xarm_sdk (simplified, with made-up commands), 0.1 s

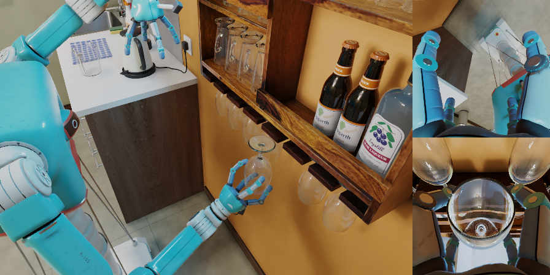R 566 -351 1007, 86 0 52, -37 70 61, 86, tips 0 -47 123, 45 0 123, 0 52 123, -52 0 123. L 418 -15 1307, 0 0 -100, 0 -100 0, 126, tips 0 73 123, 73 0 123, 0 -73 123, -73 0 123. Camera 209 -775 1612, 33 69 -64, 89 -46 -4
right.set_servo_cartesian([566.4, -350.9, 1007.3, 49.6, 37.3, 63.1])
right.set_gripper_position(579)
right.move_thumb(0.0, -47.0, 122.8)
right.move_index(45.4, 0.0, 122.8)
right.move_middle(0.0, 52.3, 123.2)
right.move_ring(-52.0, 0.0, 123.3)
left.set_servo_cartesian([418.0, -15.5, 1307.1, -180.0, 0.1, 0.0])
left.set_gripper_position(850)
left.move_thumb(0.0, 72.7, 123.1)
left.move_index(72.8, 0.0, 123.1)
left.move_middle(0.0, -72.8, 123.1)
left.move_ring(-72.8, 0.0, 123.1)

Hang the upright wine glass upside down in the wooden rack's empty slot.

right.set_servo_cartesian([586.7, -351.9, 1005.7, 49.6, 37.3, 63.0])
right.set_gripper_position(478)
right.move_thumb(0.0, -34.3, 121.5)
right.move_index(22.5, 2.0, 118.8)
right.move_middle(-1.0, 29.3, 121.2)
right.move_ring(-29.0, 3.0, 121.3)
left.set_servo_cartesian([418.2, -15.3, 1307.1, -180.0, 0.1, 0.0])
